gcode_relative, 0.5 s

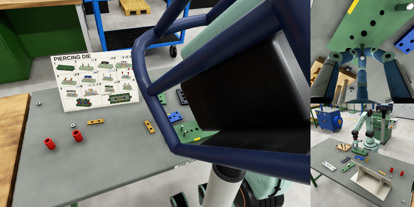R 333 -48 74, 0 1 -100, 98 18 0, 5, tips 0 -10 146, 10 6 146, -9 5 146. Base. Camera -94 377 759, 64 -25 -73, -33 -94 3

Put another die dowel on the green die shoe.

G91 G1 X0.2 Y-0.3 Z-14.9 A0.0 B0.0 C0.0 S0.0
M100 (thumb) 0.0 -5.3 2.0
M100 (index) 5.8 4.0 3.7
M100 (middle) -5.6 3.5 3.6
